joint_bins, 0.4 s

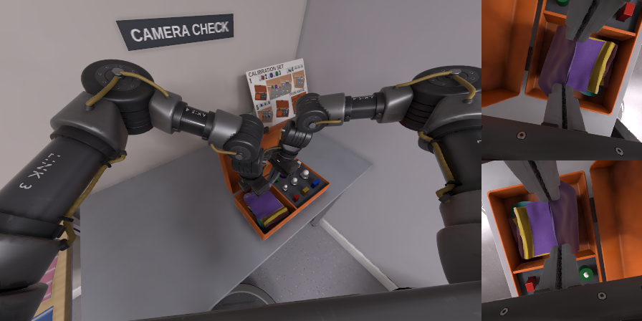R joints 103 30 -113 107 -58 13 46, 496 -158 162, -6 24 -97, 85 52 7, 3. L joints 104 -8 -109 101 -61 -4 140, 455 -88 161, 19 -18 -97, -85 -52 -7, 2. Torso joints 811. Base. Head -5 46. Camera 130 -8 658, 69 -6 -72, -9 -100 0

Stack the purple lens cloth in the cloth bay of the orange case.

117 142 121 150 138 104 128 5 116 111 122 129 126 110 142 0 130 128 128 128 128 128
